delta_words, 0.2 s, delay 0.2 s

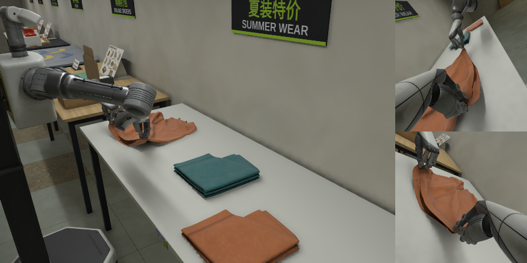R -314 699 1560, 2 100 6, 28 -6 96, 0, tips 21 60 129, 31 62 138, 5 46 130, -11 49 129. L -529 709 1814, 6 100 -3, -87 6 48, 0, tips 17 -40 135, 26 -53 135, 9 -54 136, -11 -51 132. Base. Camera 1587, -2 40 92, 100 4 0

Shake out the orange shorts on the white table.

R right 11 up 32 away 11 tipaway 1 ccw 2t501519488i488469487m500500500r500500500 L right 18 up 39 away 17 ccw 3 tipright 1t505460480i492521489m497513493r500499500 B500500500
